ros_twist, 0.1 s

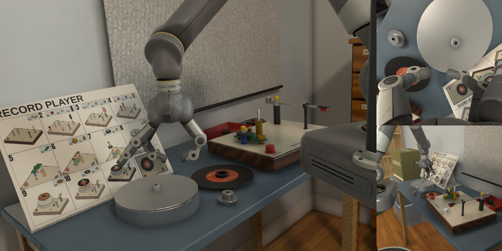R 343 402 93, 1 3 -100, 38 93 3, 32, tips 0 -29 158, 30 125 157, 0 27 160, -30 123 159. Base. Camera -485 604 390, 93 -28 -24, -31 -95 -9

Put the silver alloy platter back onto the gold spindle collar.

twist: {linear: {x: -0.099, y: 0.170, z: -0.019}, angular: {x: 0.01, y: 0.01, z: 0.11}}
gripper: {position: 0.032}
thumb: {thumb_x: 0.000, thumb_y: 0.000, thumb_z: 0.000}
index: {index_x: 0.000, index_y: 0.000, index_z: 0.000}
middle: {middle_x: 0.000, middle_y: 0.000, middle_z: 0.000}
ring: {ring_x: 0.000, ring_y: 0.000, ring_z: 0.000}
cmd_vel: {linear: {x: 0.000, y: 0.000}, angular: {z: 0.00}}
